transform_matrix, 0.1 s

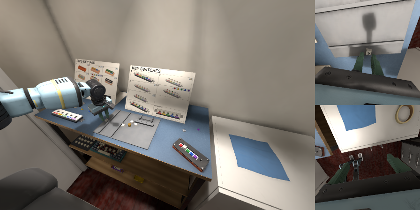R 415 -378 200, 0 0 -100, 0 -100 0, 110. L 537 480 29, 4 14 -99, -94 33 0, 22. Base. Camera 194 27 472, 76 25 -60, 32 -95 0
right matrix: 1.000 -0.001 0.000 0.415 -0.001 -1.000 0.000 -0.378 0.000 0.000 -1.000 0.200; gripper: 0.110
left matrix: -0.325 -0.945 0.045 0.537 -0.935 0.328 0.136 0.480 -0.143 0.002 -0.990 0.029; gripper: 0.022
base: 0.000 0.000 0.000

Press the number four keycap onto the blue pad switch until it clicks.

left matrix: -0.322 -0.946 0.046 0.537 -0.936 0.325 0.133 0.480 -0.141 0.000 -0.990 0.026
